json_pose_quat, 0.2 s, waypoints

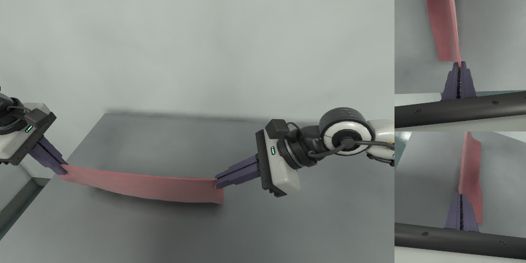R 430 -58 356, 17 66 -74, 99 -10 14, 3. L 472 348 348, 14 -5 -99, -98 10 -14, 3. Base. Head 0 40. Camera 155 0 739, 76 0 -65, 0 -100 0
{"right": {"position": [0.430, -0.058, 0.356], "rotation": [0.192, -0.676, -0.641, -0.308], "gripper": 0.003}, "left": {"position": [0.472, 0.348, 0.348], "rotation": [0.036, -0.669, 0.740, -0.065], "gripper": 0.003}, "base": [0.000, 0.000, 0.000], "head": [0.001, 0.701]}

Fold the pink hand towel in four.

{"right": {"position": [0.380, -0.053, 0.328], "rotation": [0.203, -0.678, -0.640, -0.298], "gripper": 0.000}, "left": {"position": [0.421, 0.354, 0.321], "rotation": [0.037, -0.668, 0.740, -0.066], "gripper": 0.000}, "head": [-0.001, 0.694]}
